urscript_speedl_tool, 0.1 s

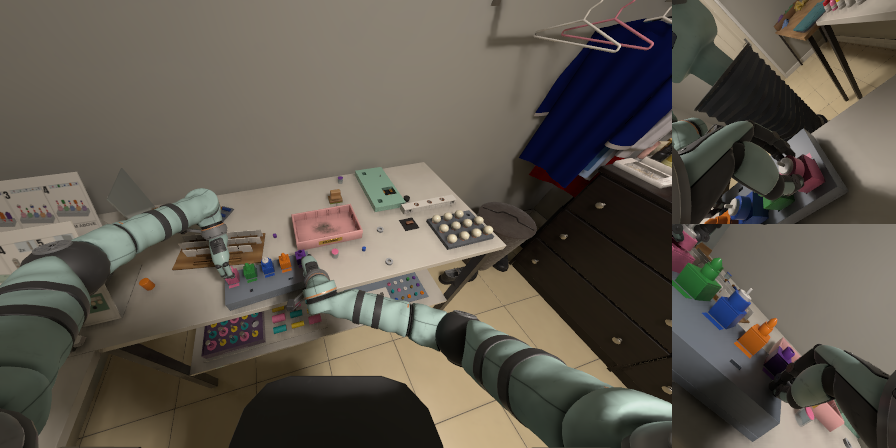R -87 619 375, -10 93 36, -24 -38 89, 0, tips 12 40 103, 20 41 105, 5 43 106. L -318 580 349, 0 100 0, -48 0 88, 21, tips 13 -21 104, 20 -54 106, 5 -55 105. Base. Head 0 45. Camera 674, 0 73 68, 100 0 0

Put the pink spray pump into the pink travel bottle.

speedl(in_tool([0.000, 0.000, 0.000, 0.00, 0.00, 0.00]), a=5) # right
rq_move(255) # right
set_thumb([0.000, 0.000, 0.000]) # right
set_index([0.000, 0.000, 0.000]) # right
set_middle([0.000, 0.000, 0.000]) # right
speedl(in_tool([0.000, 0.000, 0.000, 0.00, 0.00, 0.00]), a=5) # left
rq_move(183) # left
set_thumb([0.000, 0.000, 0.000]) # left
set_index([0.004, -0.019, 0.001]) # left
set_middle([0.000, 0.000, 0.000]) # left
set_base([0.000, 0.000, 0.00])
set_head([0.00, 0.00])
